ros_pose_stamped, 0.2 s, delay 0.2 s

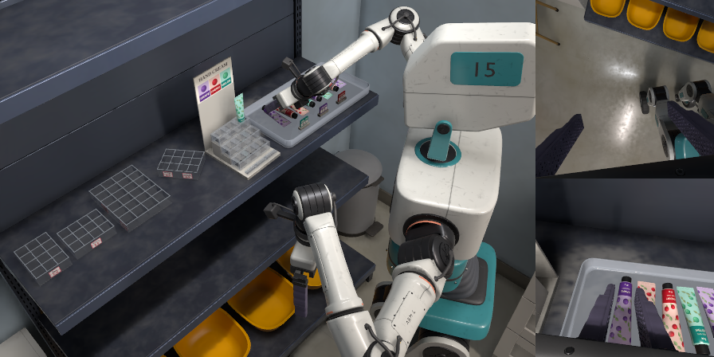R 576 -309 1052, 63 -33 -70, -47 -88 0, 31. L 269 331 1106, 0 0 -100, 0 -100 0, 128. Base. Camera 93 974 2079, 27 -66 -70, -94 -33 -4
right_pose: {position: {x: 0.5763, y: -0.3087, z: 1.0525}, orientation: {x: 0.896, y: -0.222, z: 0.373, w: 0.093}}
right_gripper: {position: 0.0305}
left_pose: {position: {x: 0.2695, y: 0.3308, z: 1.1058}, orientation: {x: 1.000, y: 0.001, z: 0.000, w: 0.000}}
left_gripper: {position: 0.1280}
base: {forward: 0.0000, left: 0.0000, turn_left: 0.000}

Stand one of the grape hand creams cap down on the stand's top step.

right_pose: {position: {x: 0.5771, y: -0.3086, z: 1.0263}, orientation: {x: 0.896, y: -0.219, z: 0.376, w: 0.092}}
left_pose: {position: {x: 0.2694, y: 0.3307, z: 1.1058}, orientation: {x: 1.000, y: 0.001, z: 0.000, w: 0.000}}
